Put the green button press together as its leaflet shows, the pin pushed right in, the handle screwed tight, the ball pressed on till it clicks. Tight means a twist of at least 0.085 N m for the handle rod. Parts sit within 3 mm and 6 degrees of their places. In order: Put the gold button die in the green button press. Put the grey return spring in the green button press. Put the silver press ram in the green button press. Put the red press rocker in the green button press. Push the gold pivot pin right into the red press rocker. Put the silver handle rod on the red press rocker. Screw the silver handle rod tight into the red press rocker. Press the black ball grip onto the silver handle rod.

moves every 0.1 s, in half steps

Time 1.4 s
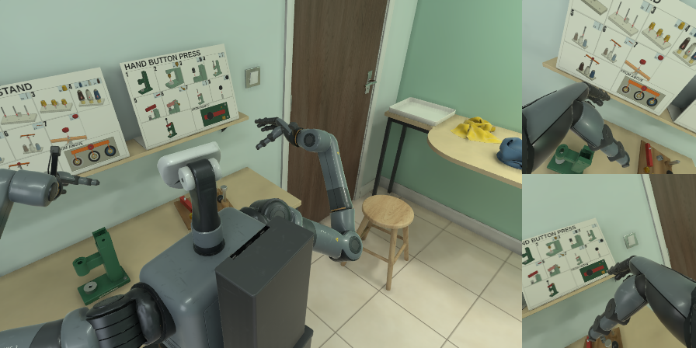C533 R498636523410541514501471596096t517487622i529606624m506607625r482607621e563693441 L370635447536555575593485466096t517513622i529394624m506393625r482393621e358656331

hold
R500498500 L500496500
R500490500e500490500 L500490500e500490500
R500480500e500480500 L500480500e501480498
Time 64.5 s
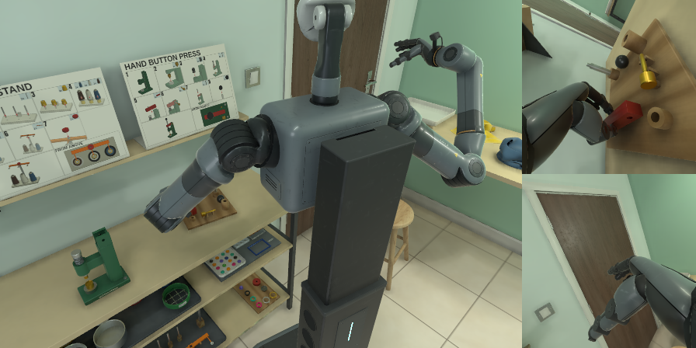C533 R619578558423541549540471587096t517487622i529606623m506607625r482607621e644634457 L418728541469586540444518419005t515469623i525440625m506456565r487459558e435647427

hold
hold
L501480498
L501464498
L498456499
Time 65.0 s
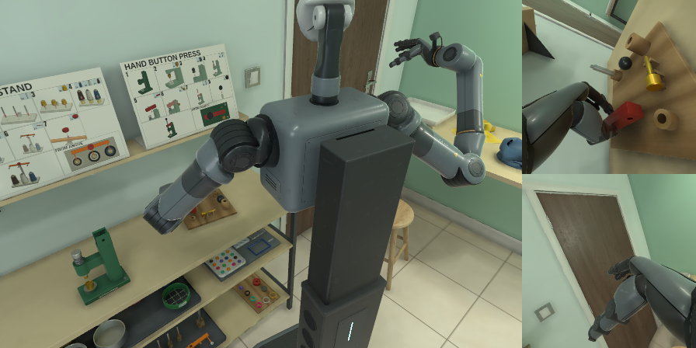C533 R619578558423541549540471587096t517487622i529606623m506607625r482607621e644634457 L418725541469586540444517419005t515469623i525440625m506456564r487458557e434647425

L501450498
L502426501500502500500
L502406496500500500500
L497396483500494500500e496492454
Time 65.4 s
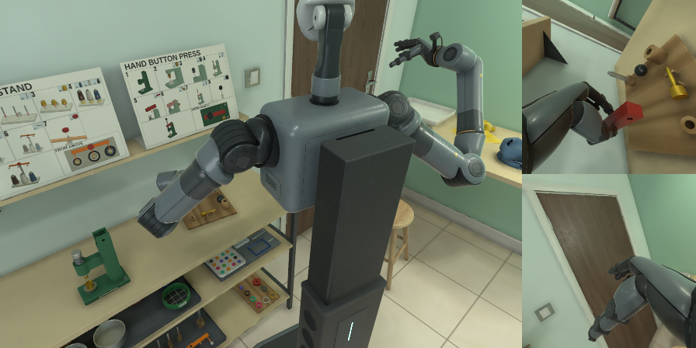C533 R619578558423541549540471587096t517487622i529606623m506607625r482607621e644634457 L418710540469586540444517419005t515469623i525440625m506456564r487458557e432645419

L490404463500486500500t506477491m500499499r500499499
L483420440501476498500
L477440419501468498500
L475452410501464498500
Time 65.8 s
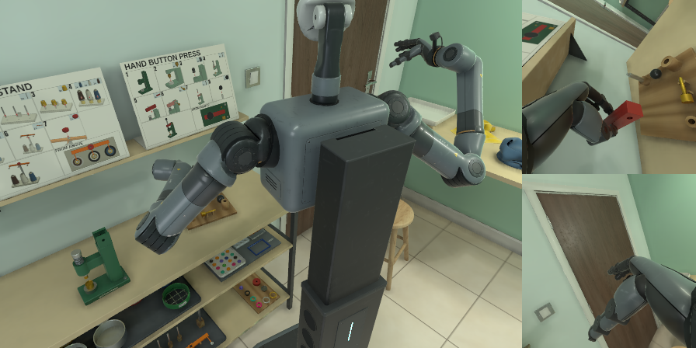C533 R619578558423541549540471587096t517487622i529606623m506607625r482607621e644634456 L414693528463586535458518411005t515469623i525440625m506455563r486457556e436646404

L473456409500464500500
L472458411500464500500
L472460411500462500500
L470462407498462499500
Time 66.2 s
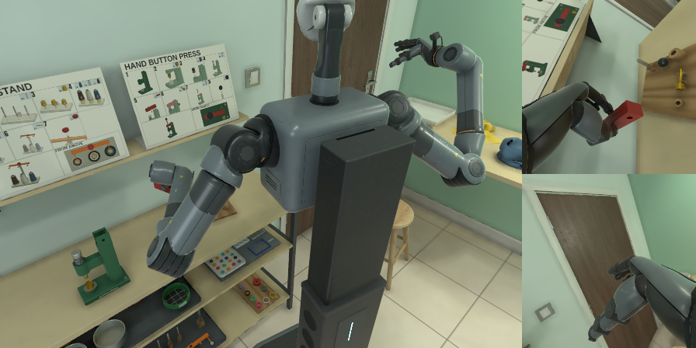C533 R619578558423541549540471587096t517487622i529606623m506607625r482607621e644634457 L408683508455586524484518403005t516469623i525440625m506455563r486457556e448648388

L466466406498462499500e562508451
L463470407500462500500
L461472408500462500500
L458476409498462499500
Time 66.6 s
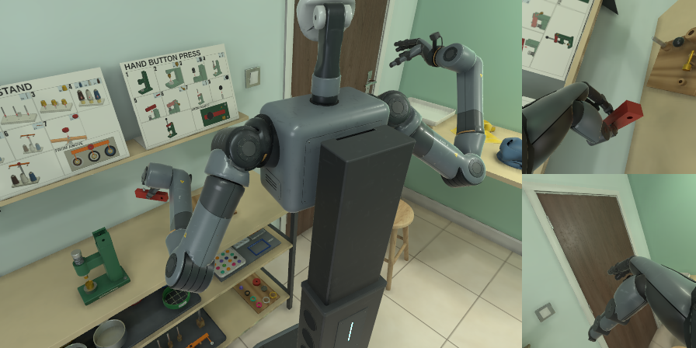C533 R619577558423541549540471587096t517487622i529606623m506607625r482607621e644634457 L400676487451586511512518402005t516469623i525440625m506455563r486457556e461649378

L455478410498462499500
L453482409498464499500t507477492
L452484408498464499500
L451484410500462500500
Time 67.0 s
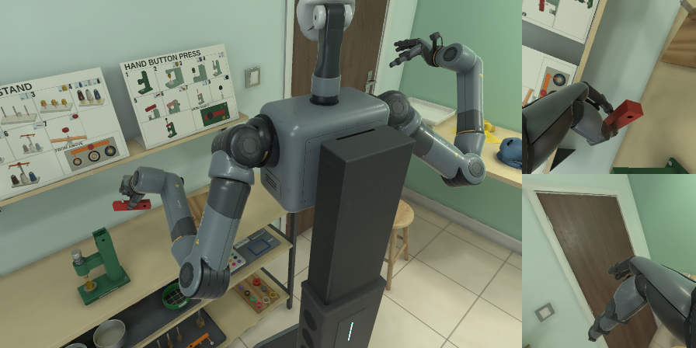C533 R619578558423541549540471587096t517487622i529606623m506607625r482607621e644634457 L389672467450587496538518409005t517469623i525440625m506455563r486457556e469648373

L451484410500462500500
L449484409498462499500
L449484409498462499500
L449484409500464500500
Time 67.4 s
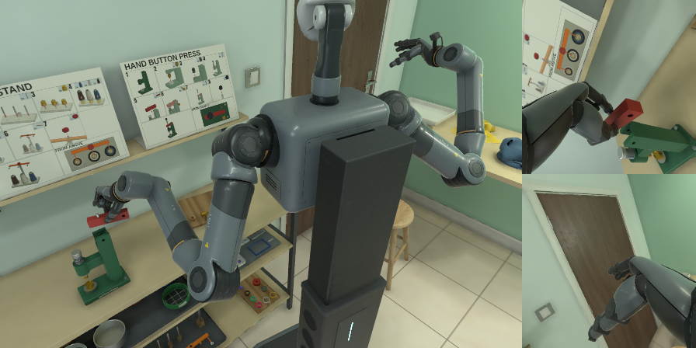C533 R619578558423541549540471587096t517487622i529606623m506607625r482607621e644634456 L378668446454587483562518423006t517469623i525440625m506455563r486457556e474649372

L448486411501464498500
L447492419499462497500
L445504431498462499500
L442530458498462499500
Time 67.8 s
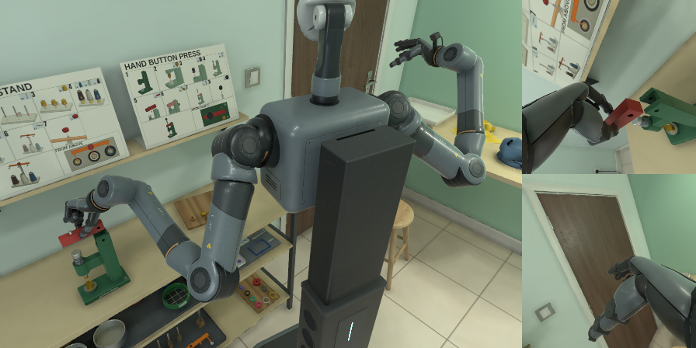C533 R619577558423541549540471587096t517487622i529606623m506607625r482607621e644634457 L367667428461587471581517444006t517469623i525440625m506455563r486457556e473650375

L441554489500464500500
L457568512499470502500
L479566523497480501500
L494540519500490500500
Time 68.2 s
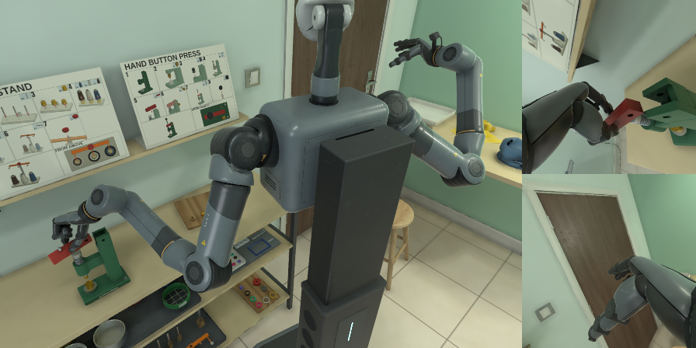C533 R619577558423541549540471587096t517487622i529606623m506607625r482607621e644634457 L358680427469587462591517463006t517469623i525440625m506455563r486457556e468657387

L500512509
hold
L503498499
hold
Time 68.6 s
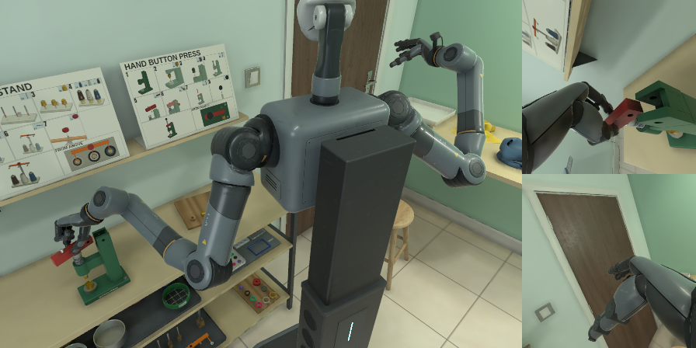C533 R619577558423541549540471587096t517487622i529606623m506607625r482607621e644634456 L358682428469587462592517464006t518469623i525440625m506455563r486457556e468658388

R499500502 L505500504498508499500
L512500508496514498500t504477491
R503500499 L515498507496512500500
L511496505
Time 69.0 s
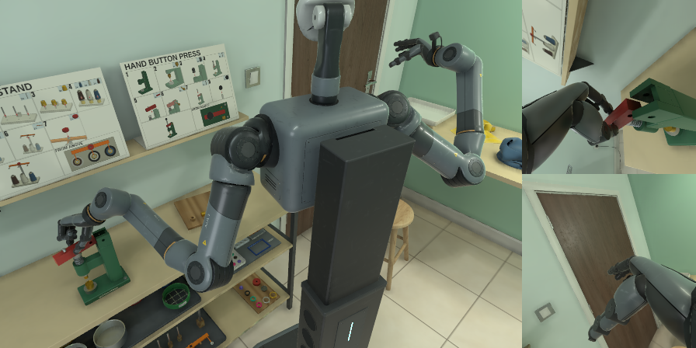C533 R619577558423541549540471587096t517487622i529606624m506607625r482607621e644634457 L360683429467587463589516458005t517469623i525440625m506455563r486457556e469657386

L506496501
L506498496
L506498501501504498500
L506498505501506498500
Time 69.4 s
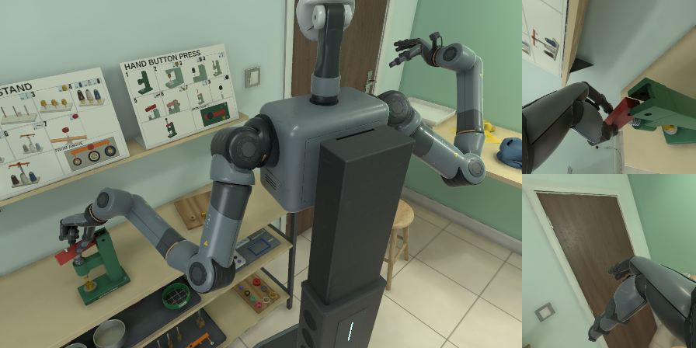C533 R619577558423541549540471587096t517487622i529606623m506607625r482607621e644634457 L361683429467587463589515456005t518469623i525439625m506455563r486457556e470656385

L505498504500506500500
hold
L502496501
hold
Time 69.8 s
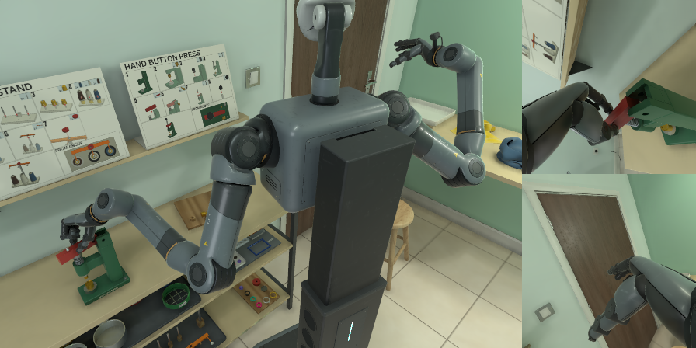C533 R619577558423541549540471587096t517487622i529606623m506607625r482607621e644634456 L361683430466587464587515454005t518469623i525439625m506455563r486457556e470656384

hold
L500496504500510500500
L497496507502522501500t503477492e493482471
L497498507502526501500
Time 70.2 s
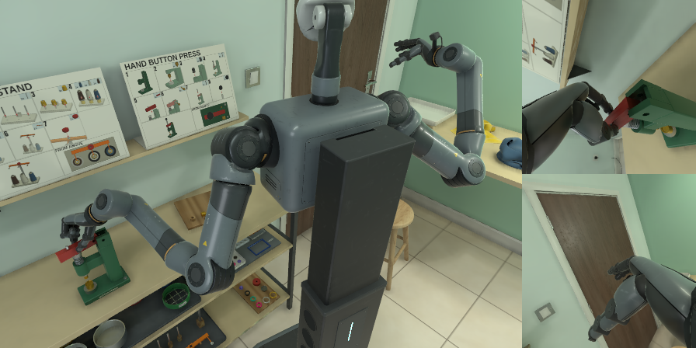C533 R619578558423541549540471587096t517487622i529606624m506607625r482607621e644634457 L361682431463587467584516447005t518469623i525439625m506455563r486457556e469655382

L500498509500524500500
L513500515501516498500
L524500524500508500500
L527502523
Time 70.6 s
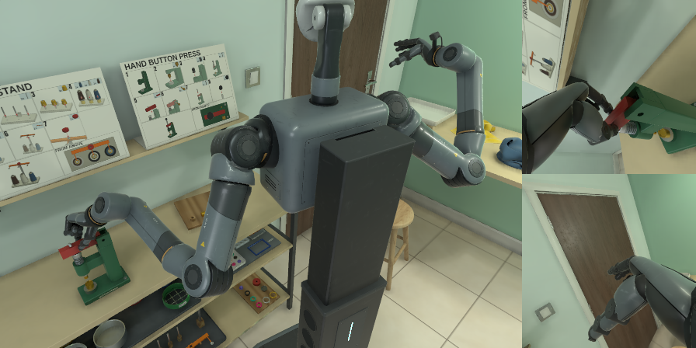C533 R619577558423541549540471587096t517487622i529606624m506607625r482607621e645634457 L362683434460587472577515438005t518469623i525439625m506455563r486457556e470653378

L519498515499502502500
L510500507
L504504502499500502500t502483495i499518493
L502504501t501494498i500506498
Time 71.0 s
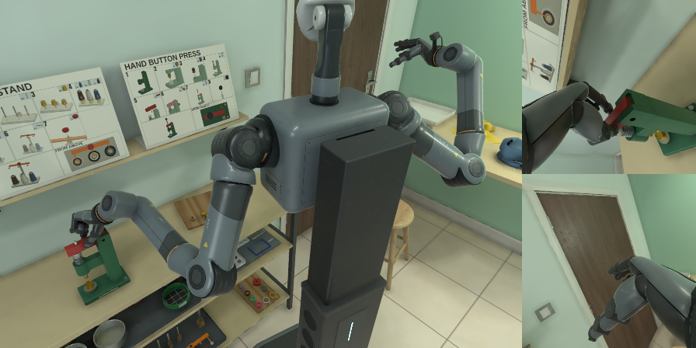C533 R619577558423541549540471587096t517487622i529606624m506607625r482607621e645634457 L364683436458586471576516437005t517469623i525439625m506455563r486457556e471654379

Lt500501500i500499500
Lt500501500i500499500
Lt500502500i500499500
Lt500502500i500499500
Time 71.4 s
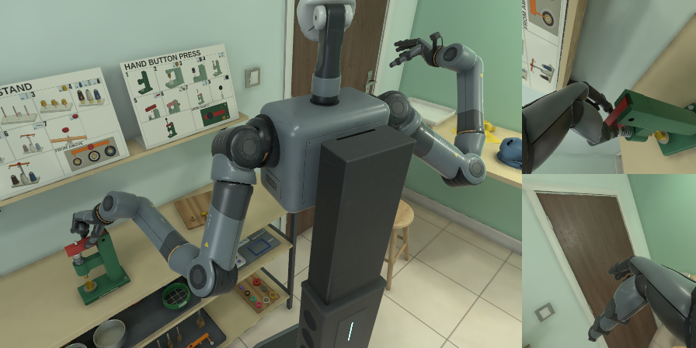C533 R619578558423541549540471587096t517487622i529606623m506607625r482607621e644634457 L365683436458586471576516437009t517471623i525436625m506455563r486457556e472654379

Lt501506500i501495500m500501502r500501502
Lt500505500m500501505r500501505
Lt500503500m500500506r500501505
Lm500500506r500501505
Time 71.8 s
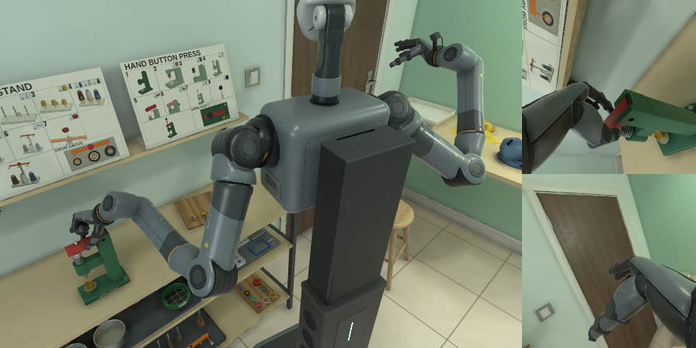C533 R619578558423541549540471587096t517487622i529606623m506607625r482607621e644634457 L365684436458586471576516437016t517476623i525432625m506455568r487458561e472654379

Lm500500506r500501505
Lm500501505r500501505
hold
L501500498m500500502
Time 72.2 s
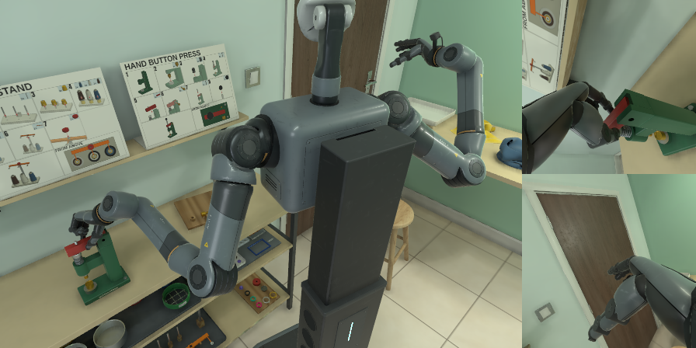C533 R619577558423541549540471587096t517487622i529606623m506607625r482607621e645634457 L365684436458586471576516437015t517476623i525432625m506456574r487459566e472654379

hold
L502496501
L506478505
L515458511501500498500i500501499
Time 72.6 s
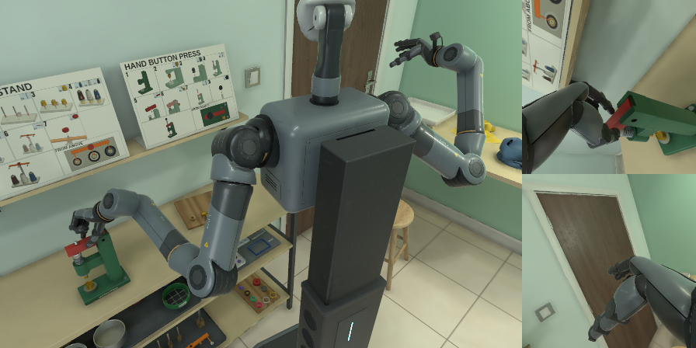C533 R619577558423541549540471587096t517487622i529606624m506607625r482607621e645634457 L366680437458586472576516437016t517476623i525432625m506456575r487459566e472653379

L530452527504502495500
L541458540507502490500
L551482556515504482500
L556508569520506476500
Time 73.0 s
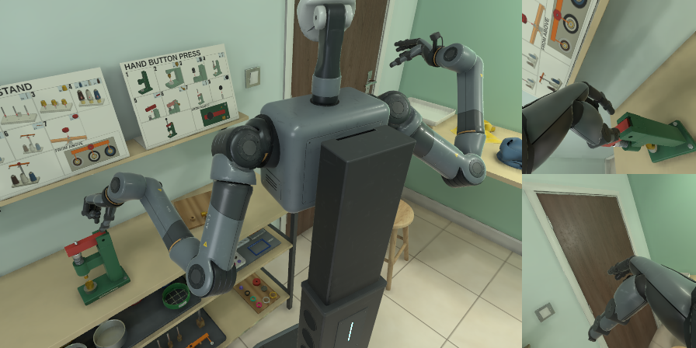C533 R619578558423541549540471587096t517487622i529606623m506607625r482607621e645634457 L376675447466592480576514437015t517476623i525433624m506456575r487459566e471654380

L557522574520506474500
L557528574522506475500
L556534571523506473500
L554538570523506473500
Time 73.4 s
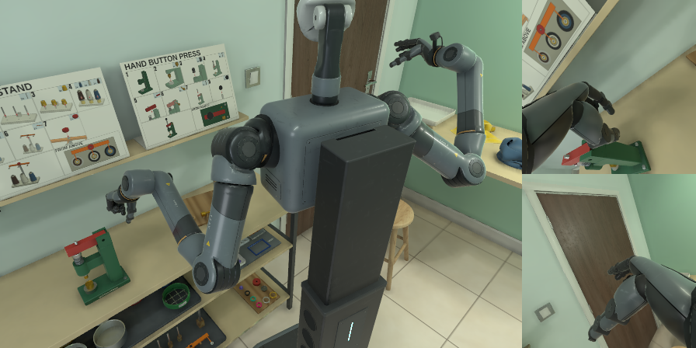C533 R619577558423541549540471587096t517487622i529606623m506607625r482607621e645634457 L389682464485599497576510435015t517476623i525433624m506456575r487459566e473658386

L554544570522506475500
L552544570522506475500
L551546567522506475500
L550546569522506475500
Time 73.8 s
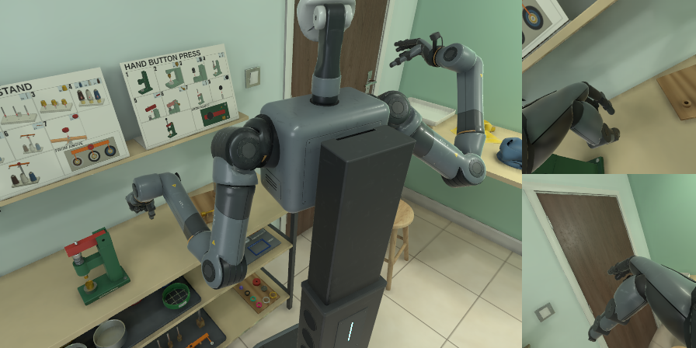C533 R619578558423541549540471587096t517487622i529606623m506607625r482607621e645634457 L401692480504599514574506433015t517476623i525433624m506456575r487459566e476661392

L551548567522506475500
L553546568522506475500
L552546570523506473500e505508522
L552548570523506473500e488500508
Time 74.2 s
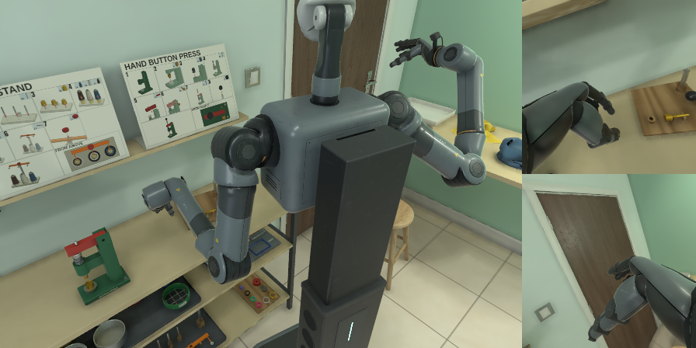C533 R619578558423541549540471587096t517487622i529606624m506607625r482607621e645634457 L413702495524593529572503431015t517476623i525433624m506456575r487459566e479664398

L550548569522506475500e485500509
L549550566522506475500
L549548566524506476500
L551548567521506477500e488506527
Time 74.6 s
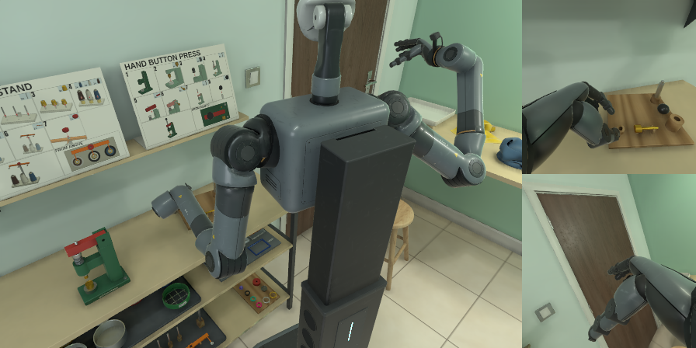C533 R619577558423541549540471587096t517487622i529606623m506607625r482607621e644634456 L425712511542580542569502428015t517476623i525433624m506456575r487459566e477664402

L543550555516504485500e480502520
L531550538509502491500e487502518
L516532518e496502514
L506512505e500502504
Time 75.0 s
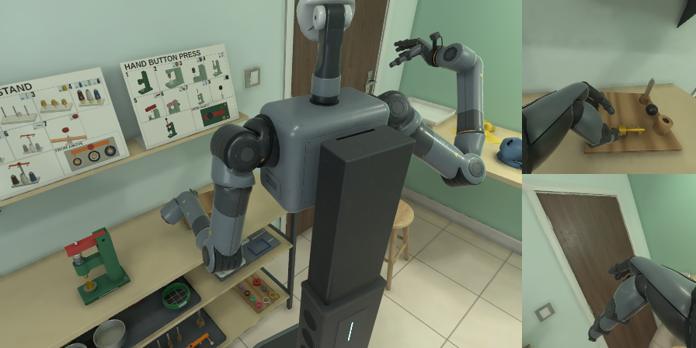C533 R619577558423541549540471587096t517487622i529606623m506607625r482607621e644634457 L431720518548575546568502427015t517476623i525433624m506456575r487459566e474665407

L501502498e501500498
hold
hold
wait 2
L498502499
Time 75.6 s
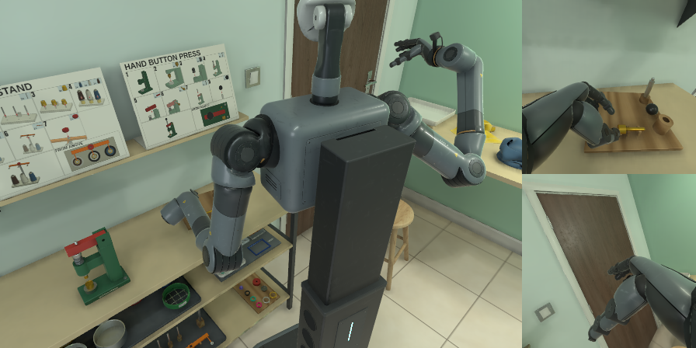C533 R619577558423541549540471587096t517487622i529606623m506607625r482607621e645634457 L431721518547575546568502427015t517476623i525433624m506456575r487459566e474665407

hold
hold
hold
L509518509
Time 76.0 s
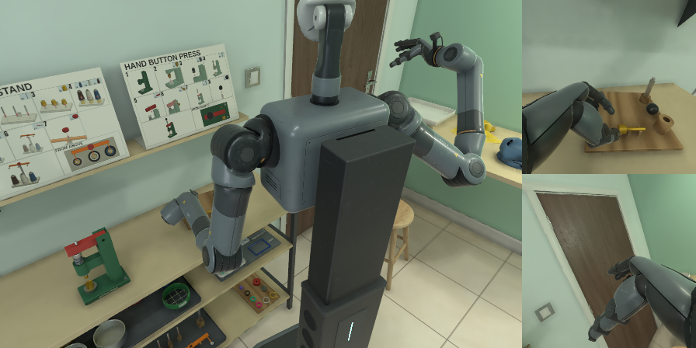C533 R619577558423541549540471587096t517487622i529606623m506607625r482607621e645634457 L431721518547575546568502427015t517476623i525433624m506456575r487459566e474665407

L518536515
L519538515
L518532515e495500511
L511524509e488498503
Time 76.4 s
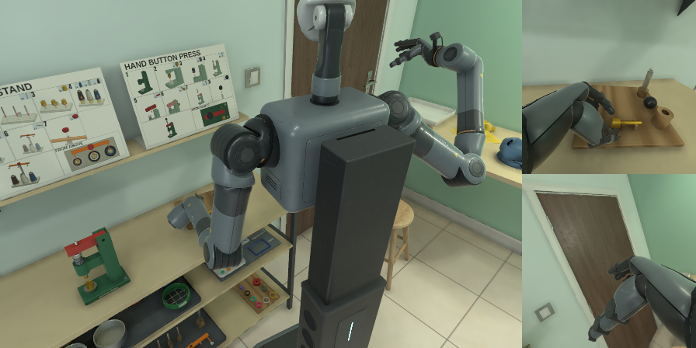C533 R619578558423541549540471587096t517487622i529606623m506607625r482607621e644634457 L435729521547575546568502427015t517476623i525433624m506456575r487459566e474666410

L505516504e487498501
Le494500499
hold
hold
Lt500498500i500501500
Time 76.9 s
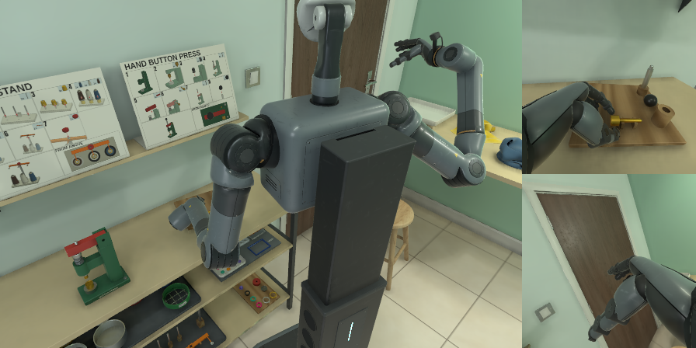C533 R619577558423541549540471587096t517487622i529606623m506607625r482607621e645634457 L435730522547575546568502427015t517476623i525433624m506456575r487459566e472665410

Lt500496500i500503500
L500500500
Lt500496500i500503500
Lt500497500i500503500
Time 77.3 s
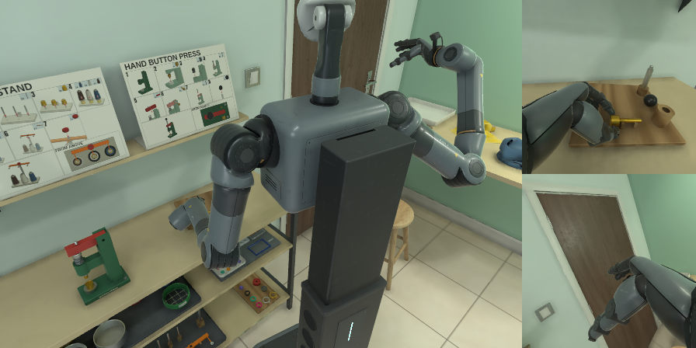C533 R619577558423541549540471587096t517487622i529606623m506607625r482607621e645634457 L435730522547575546568502427010t517472623i525436624m506456575r487459566e472665410

Lt500497500i500503500
Lt500497500i500504500
Lt500499500i500501500
Lt500494498i499505498m500500498r500500498
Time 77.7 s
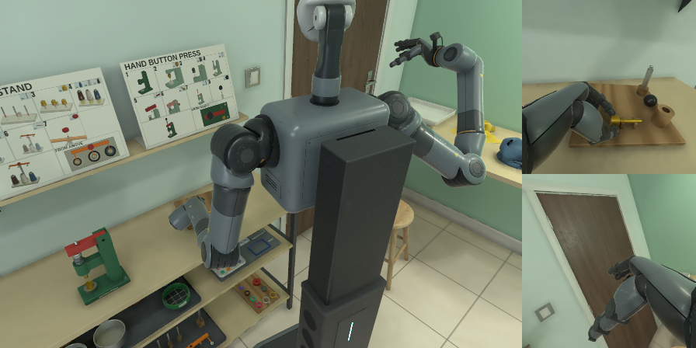C533 R619577558423541549540471587096t517487622i529606623m506607625r482607621e645634457 L435730522547575546568502427007t517470624i525437625m506456575r487459566e472665410

Lt500490497i499509497m500500497r500500497
Lt501490497i499510497
Lt501490497i499510497m500500497r500500497
Lm500500497r500500497
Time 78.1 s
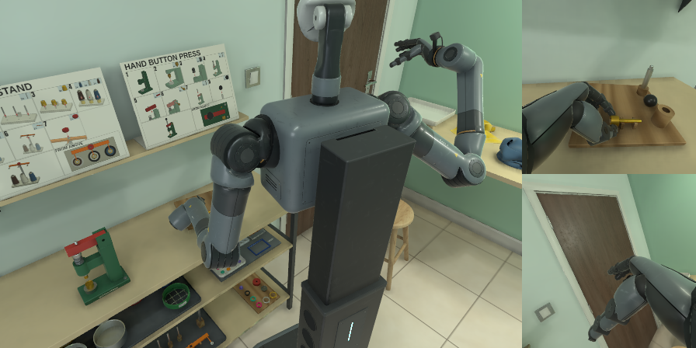C533 R619578558423541549540471587096t517487622i529606623m506607625r482607621e645634457 L435730522547575546568502427005t516469623i525438624m506456571r487459563e472665410

Lt502490498m500500497
Lm500500497r500500497
L500498500
L500486500t502490497m500500497r500499497
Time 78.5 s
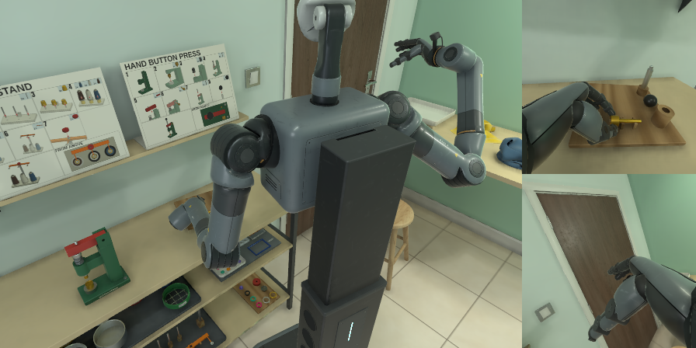C533 R619577558423541549540471587096t517487622i529606623m506607625r482607621e645634457 L435730522547575546568502427005t516469623i525438624m506456568r487459559e472665410

L499468497501498498500
L496450485498494495500i499510497m500500497r500499498
L489440471498488490500
L479452453498480486500e524494461
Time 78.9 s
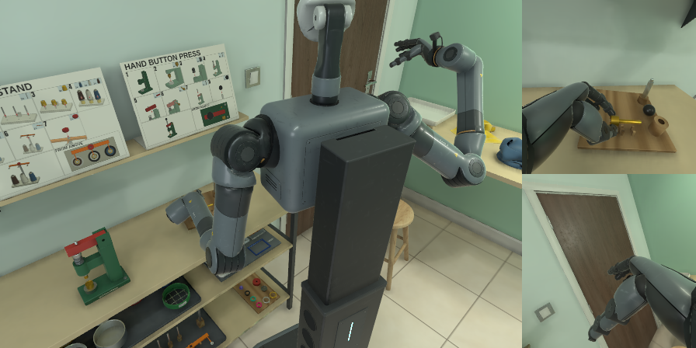C533 R619578558423541549540471587096t517487622i529606623m506607625r482607621e645634457 L433719518548573549573497432005t516469623i525438625m506456565r487458557e476665406

L474470440498474479500t503490497m500499498r500499499e515490452
L470478436497470477500e519488454
L470480436497470477500e526490461
L472480435496470479500e517486457
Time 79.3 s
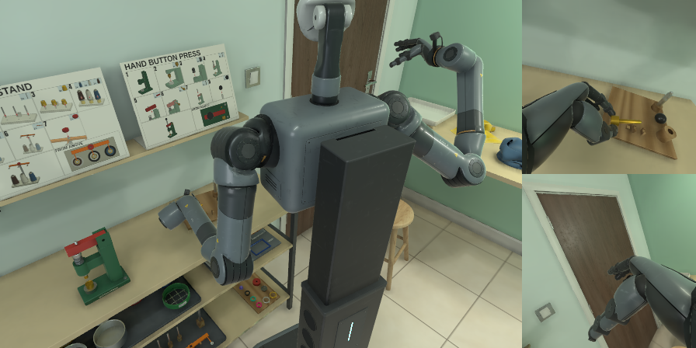C533 R619577558423541549540471587096t517487622i529606623m506607625r482607621e644634457 L427714504547567558585483451006t516469623i525438625m506455563r486457556e481663396

L472480435496470479500e513484456
L472480435496472479500
L472480435496472479500
L472480435497470477500e516484465
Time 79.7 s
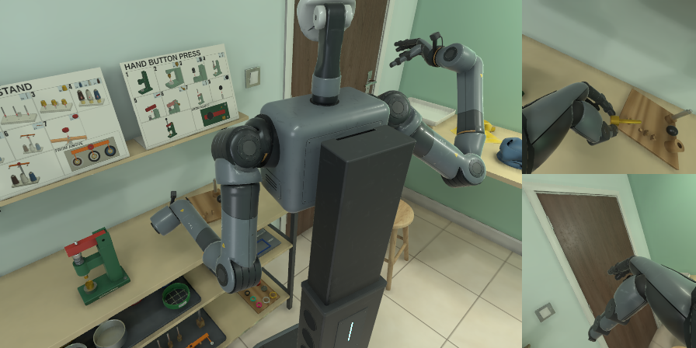C533 R619577558423541549540471587096t517487622i529606623m506607625r482607621e644634457 L421709490543561567590468471006t516469623i525438625m506455563r486457556e485660388

L472480435497470477500e507482461
L472480435495470478500e513484471
L472480435495470478500
L472480435496470479500
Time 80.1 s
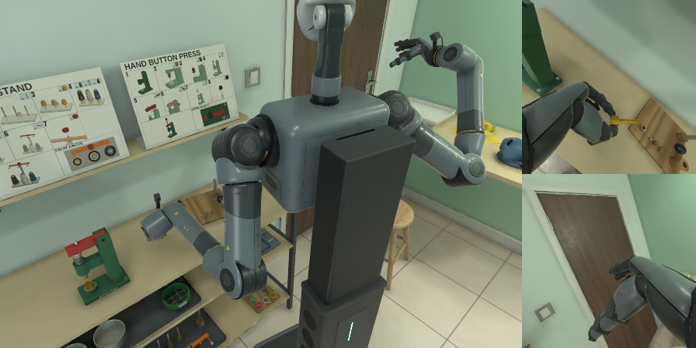C533 R619577558423541549540471587096t517487622i529606623m506607625r482607621e644634456 L415704475536557574588452494006t516469623i525438625m506455563r486457556e488657382

L472480435496472479500e509486475
L472478437496472479500e503484473
L472478437496470479500
L472480435497470477500
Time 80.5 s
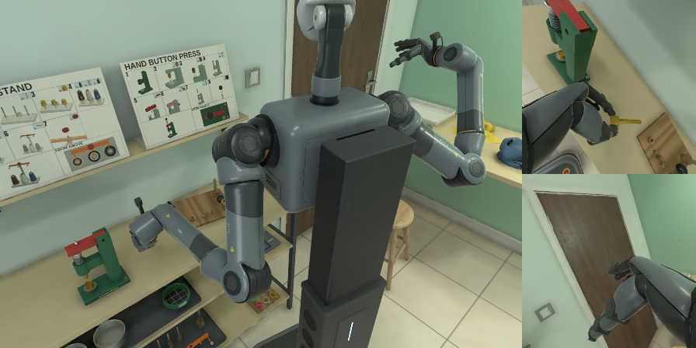C533 R619577558423541549540471587096t517487622i529606623m506607625r482607621e644634457 L408700462527553580578439514006t516469623i525438625m506455563r486457556e491654377

L472480435497470477500
L473478437496470479500
L473478437496472479500
L472480437496472479500
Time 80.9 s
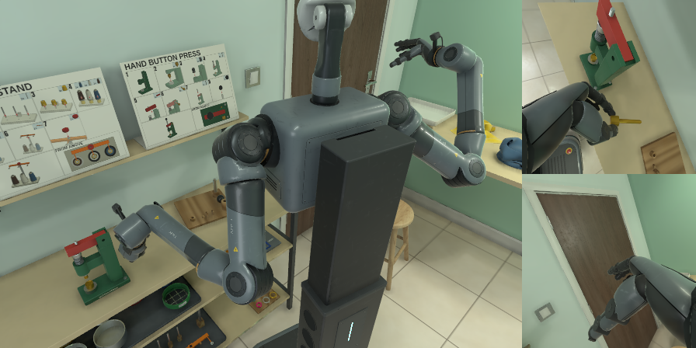C533 R619578558423541549540471587096t517487622i529606623m506607625r482607621e644634457 L402695448517551584561428531006t516469623i525438625m506455563r486457556e492652375

L472478435495470478500
L474478436495470478500
L473478437496470479500
L473480437496472479500t504490497
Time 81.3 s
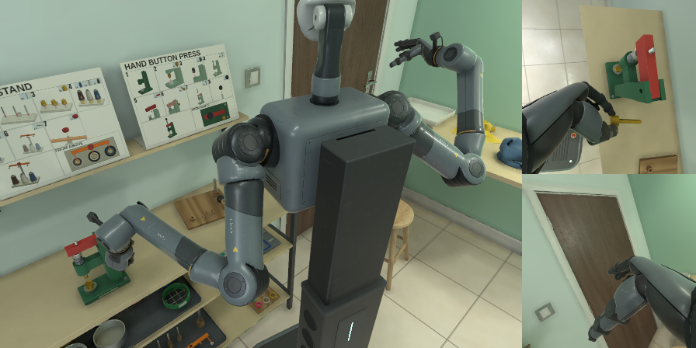C533 R619577558423541549540471587096t517487622i529606623m506607625r482607621e644634457 L396690434506552585540420546006t516469623i525438625m506455563r486457556e490651373

L470480440496472479500
L466482458497476481500
L465486480498482486500
L476492494497490492500
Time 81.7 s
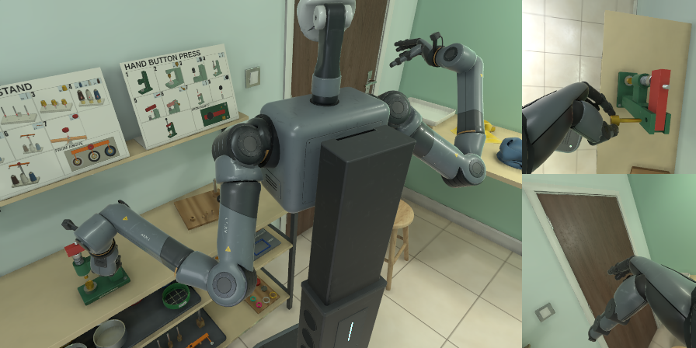C533 R619577558423541549540471587096t517487622i529606623m506607625r482607621e644634457 L389686426498553585522418552006t518469623i525438625m506455563r486457556e483650372

hold
hold
hold
hold
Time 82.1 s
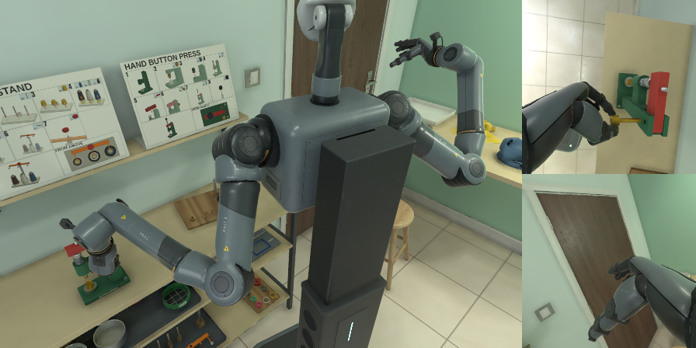C533 R619578558423541549540471587096t517487622i529606623m506607625r482607621e644634457 L388686426498554584521418553006t518469623i525438625m506455563r486457556e482650372

hold
hold
hold
L502500501
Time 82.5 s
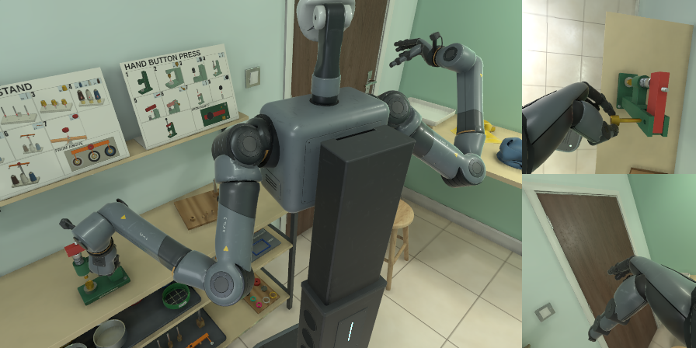C533 R619577558423541549540471587096t517487622i529606623m506607625r482607621e644634457 L388686426498554584521418553006t518469623i525438625m506455563r486457556e482650372

hold
hold
hold
L499500502502502501500
L497500503502504501500
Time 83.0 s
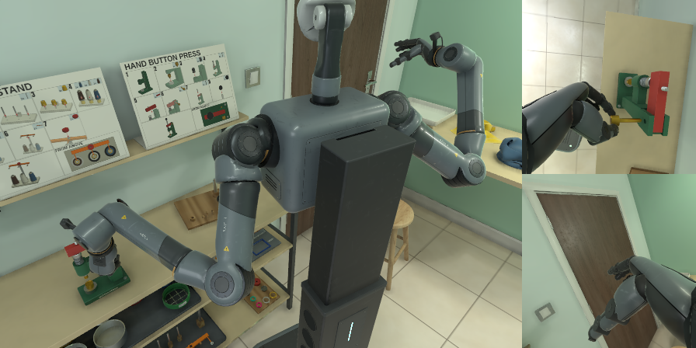C533 R619577558423541549540471587096t517487622i529606623m506607625r482607621e644634457 L389686426498553585522418552006t518469623i525438625m506455563r486457556e482650372

L496500505502504501500
L495500506t501490497i499511496
hold
hold
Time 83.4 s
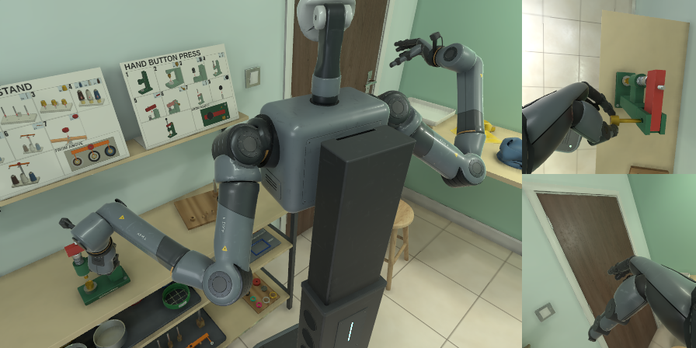C533 R619577558423541549540471587096t517487622i529606624m506607625r482607621e644634457 L388686427500553585523417551006t517469623i525439624m506455563r486457556e481650373

hold
hold
hold
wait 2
L500498500498498499500
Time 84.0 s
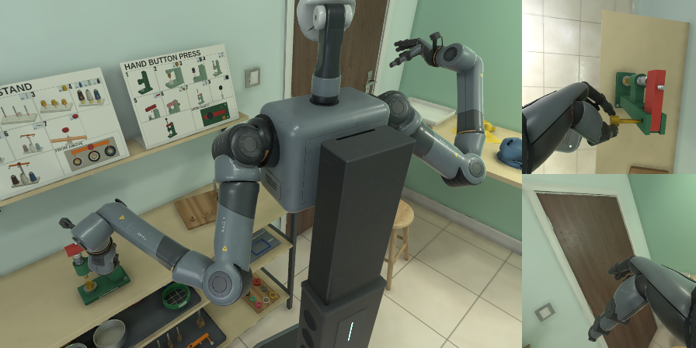C533 R619577558423541549540471587096t517487622i529606624m506607625r482607621e644634457 L388686427500553585523417551006t517469623i525439624m506455563r486457556e481650373

L500498500498494499500
L498500504
L496500505
L495500506
